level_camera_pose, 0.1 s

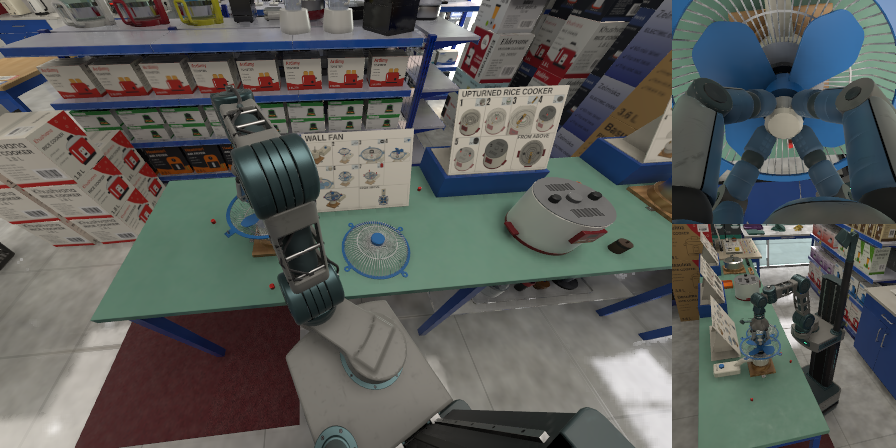R -220 479 494, 0 100 0, 71 0 -70, 26, tips 0 -22 157, 22 0 157, 0 23 157, -23 0 157. Base. Head -28 51. Camera 1550, 0 78 63, 100 0 0
R445620373500600500571500430026t500500500i500500500m500500500r500500500 B500500500 E500500

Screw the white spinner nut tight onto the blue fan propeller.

R445619373500600500572499430011t500505498i493500497m500491496r508500497 E501500
